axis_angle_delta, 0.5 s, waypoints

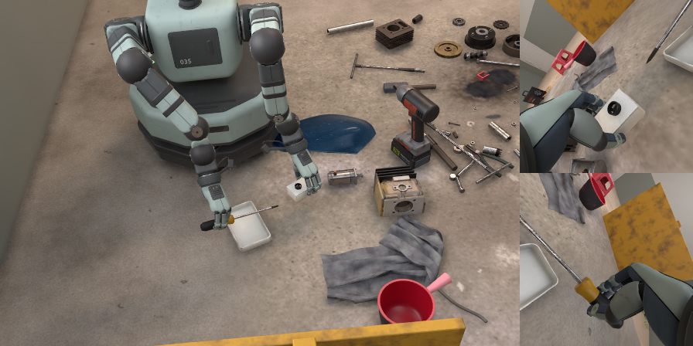R 573 36 134, 22 -15 -96, 88 45 13, 19, tips 13 13 105, 19 44 106, 3 45 104, -11 45 102. L 412 282 78, 0 -2 -100, -87 -49 1, 42, tips 12 -12 104, 17 -67 105, 3 -67 105, -10 -67 102. Camera 1550 200 1323, -70 -3 -72, 5 99 -9

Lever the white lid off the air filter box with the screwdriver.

right position: -1.7 2.3 -3.7; rotation: -0.60 -0.01 0.80 4.1; gripper: 0.4; thumb: 0.3 3.4 -1.0; index: -0.4 -1.9 -0.9; middle: 0.1 -0.7 -0.4; ring: 0.0 -0.3 -0.1
left position: 0.4 -0.8 -5.7; rotation: -0.48 -0.26 0.84 0.1; gripper: 2.7; thumb: 0.2 -2.8 -0.8; index: 0.0 1.7 -0.3; middle: 0.0 0.9 -0.2; ring: 0.0 0.4 0.0
